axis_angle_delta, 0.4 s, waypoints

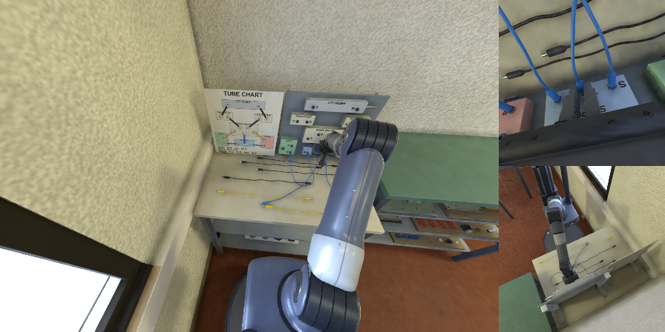R 717 -143 831, 51 1 -86, -1 100 0, 11. Camera 20 161 1486, 66 7 -75, 11 -99 0

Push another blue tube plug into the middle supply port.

position: -0.3 0.0 0.0; rotation: 0.17 0.97 0.17 0.1; gripper: 2.4
